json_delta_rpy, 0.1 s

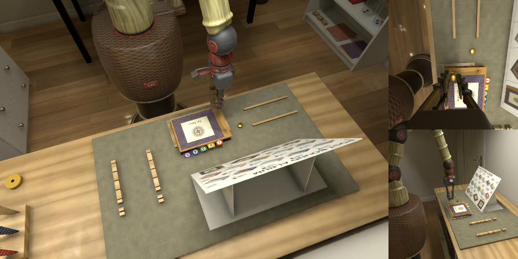R 424 225 106, 1 0 -100, 100 4 1, 18. Base. Camera 943 12 831, -51 11 -85, 28 96 -4

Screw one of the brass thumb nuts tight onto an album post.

{"arm": {"position": {"x": -1.0, "y": 0.1, "z": -7.8}, "grip": 0.00}}
